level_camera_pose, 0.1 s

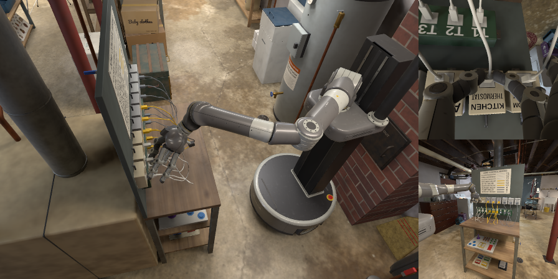R -196 870 609, -68 69 -26, 30 -7 -95, 8, tips 0 -16 175, 30 95 176, 0 15 177, -30 96 176. Base. Camera 1919, 3 77 63, 100 -3 0
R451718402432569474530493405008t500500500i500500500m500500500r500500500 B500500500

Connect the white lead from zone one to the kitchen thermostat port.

R448717402432569474530493405000t500520491i500501500m500470484
